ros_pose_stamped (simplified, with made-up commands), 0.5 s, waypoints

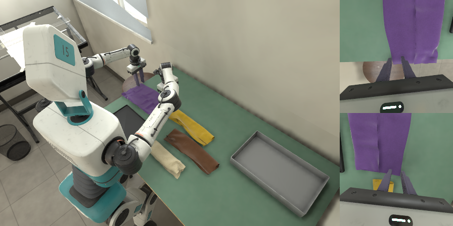R 588 -30 27, -1 0 -100, 98 -21 -1, 34. L 633 247 28, 0 1 -100, -99 11 0, 34. Base. Camera -154 -631 1025, 50 41 -76, 56 -82 -7
right_pose: {position: {x: 0.5883, y: -0.0304, z: 0.0273}, orientation: {x: -0.778, y: -0.628, z: 0.002, w: 0.003}}
right_gripper: {position: 0.0336}
left_pose: {position: {x: 0.6330, y: 0.2475, z: 0.0280}, orientation: {x: -0.667, y: 0.745, z: 0.005, w: 0.004}}
left_gripper: {position: 0.0343}
base: {forward: 0.0000, left: 0.0000, turn_left: 0.000}

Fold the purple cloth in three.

right_pose: {position: {x: 0.5909, y: -0.0300, z: 0.0138}, orientation: {x: -0.775, y: -0.632, z: 0.002, w: -0.002}}
left_pose: {position: {x: 0.6365, y: 0.2482, z: 0.0144}, orientation: {x: -0.672, y: 0.741, z: 0.003, w: -0.001}}
base: {forward: 0.0001, left: 0.0000, turn_left: 0.000}
